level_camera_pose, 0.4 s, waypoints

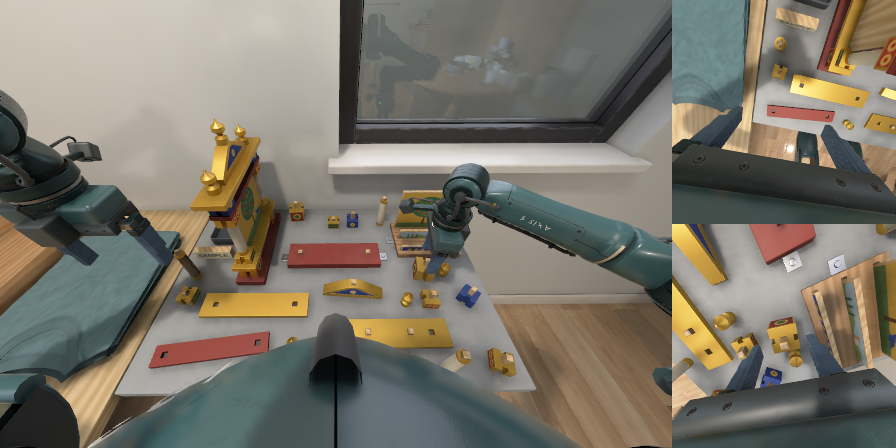R 225 439 319, 0 100 1, 18 -1 98, 62. L -330 286 209, 0 100 0, 100 0 0, 110. Base. Head 0 46. Camera 516, 0 72 70, 100 0 0
R556610330500600501518499598062 L418571302500600500600500500110 B500500500 E500500

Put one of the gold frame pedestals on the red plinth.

R556623330
